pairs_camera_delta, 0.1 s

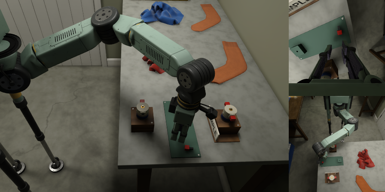R 113 116 733, -5 68 73, -31 68 -66, 30. Base. Camera 683, 4 -68 -73

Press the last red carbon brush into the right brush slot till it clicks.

position x=+10 y=+21 z=+4 rotation rx=+0.2 ry=-5.5 rz=-6.5
